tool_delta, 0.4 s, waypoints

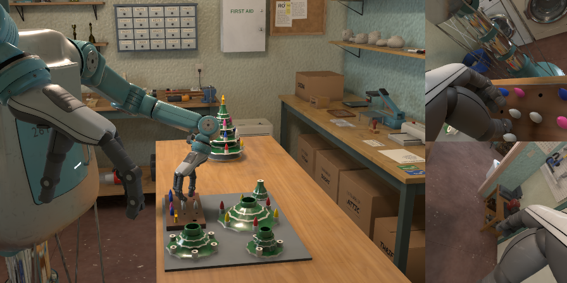R -147 206 487, 0 100 0, 96 0 -28, 96, tips 15 -12 123, 21 106 124, 4 106 125. L -91 547 1309, 1 100 0, 61 0 79, 20, tips 15 -30 124, 24 -64 125, 6 -65 125. Base. Camera 619, 0 28 96, 100 2 0

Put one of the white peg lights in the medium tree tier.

R500500500 L507496502501500506501t500499500i500500500m500499500 B500500500
